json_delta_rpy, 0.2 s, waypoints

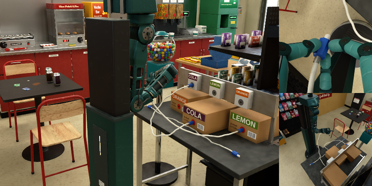R 267 136 196, -1 41 -91, -6 -91 -41, 16, tips 0 -17 150, 13 7 148, -15 9 150. Base. Camera -854 -1047 739, 63 71 -31, 75 -66 0

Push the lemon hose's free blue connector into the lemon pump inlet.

{"arm": {"position": {"x": 33.5, "y": -33.9, "z": 11.7}, "rotation": {"roll": -3.3, "pitch": -1.4, "yaw": -9.0}, "grip": 0.13, "thumb": {"thumb_x": 0.0, "thumb_y": 31.3, "thumb_z": -21.5}, "index": {"index_x": -0.4, "index_y": 0.2, "index_z": -0.1}, "middle": {"middle_x": 37.0, "middle_y": -21.0, "middle_z": -32.7}}}
